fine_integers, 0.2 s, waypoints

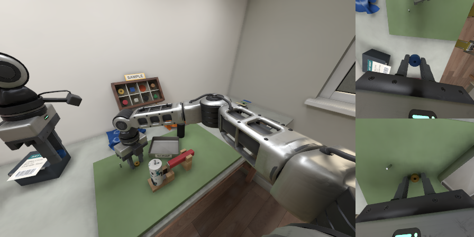R 495 -55 855, -1 0 -100, 41 -91 0, 33. L 470 128 1027, 0 0 -100, -100 5 0, 28. Base. Camera 119 -44 1270, 75 -42 -51, -49 -87 0
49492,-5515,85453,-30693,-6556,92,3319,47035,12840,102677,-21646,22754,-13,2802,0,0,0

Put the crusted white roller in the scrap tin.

49442,-5603,87753,-30697,-6554,79,3319,47025,12844,102682,-21647,22753,-15,2210,-8,-1,1
